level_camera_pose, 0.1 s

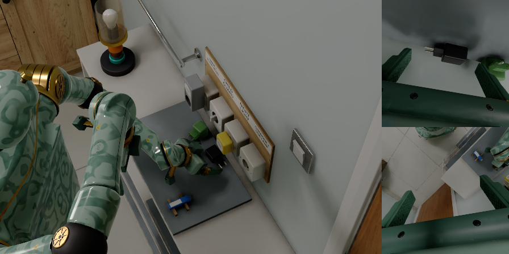R -174 1192 732, 0 100 0, 13 0 99, 110. L 17 1667 1055, 58 71 39, -56 0 83, 108. Base. Camera 2507, -2 82 58, 100 2 0
R456798433500600500513500599110 L504917514558571539444500583108 B500500500

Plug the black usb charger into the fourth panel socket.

L506919515558571539444500583108
